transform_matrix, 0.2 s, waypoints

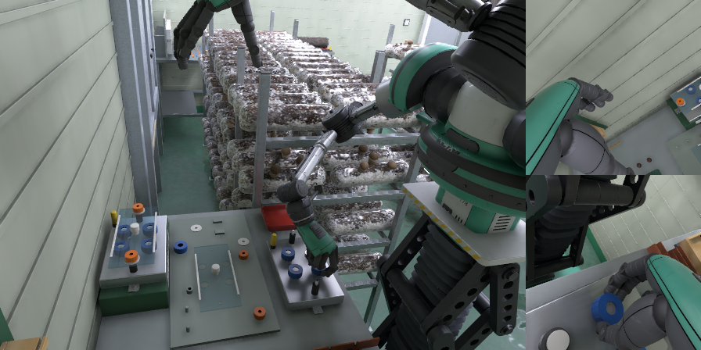R 259 -124 55, 0 1 -100, -57 82 1, 30, tips 15 24 124, 24 69 125, 6 69 125, -10 40 62, -21 39 56. L 534 -51 604, 0 0 -100, -100 0 0, 96, tips 15 12 123, 21 -106 124, 4 -106 125, -13 -107 122, -28 -104 102. Base. Camera 603 526 720, -22 -85 -48, -97 22 6
right matrix: -0.820 -0.572 -0.002 0.259 -0.572 0.820 0.007 -0.124 -0.002 0.007 -1.000 0.055; gripper: 0.030; thumb: 0.015 0.024 0.124; index: 0.024 0.069 0.125; middle: 0.006 0.069 0.125; ring: -0.010 0.040 0.062; little: -0.021 0.039 0.056
left matrix: 0.000 -1.000 -0.002 0.534 -1.000 0.000 0.002 -0.051 -0.002 0.002 -1.000 0.604; gripper: 0.096; thumb: 0.015 0.012 0.123; index: 0.021 -0.106 0.124; middle: 0.004 -0.106 0.125; ring: -0.013 -0.107 0.122; little: -0.028 -0.104 0.102
base: 0.000 0.000 0.000

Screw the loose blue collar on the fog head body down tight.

right matrix: -0.966 0.259 0.002 0.258 0.259 0.966 0.011 -0.124 0.001 0.011 -1.000 0.055; gripper: 0.016; thumb: 0.017 0.038 0.121; index: 0.023 0.062 0.123; middle: 0.006 0.063 0.123; ring: -0.010 0.041 0.058; little: -0.021 0.039 0.053
left matrix: 0.000 -1.000 0.000 0.533 -1.000 0.000 0.001 -0.050 -0.001 0.000 -1.000 0.605
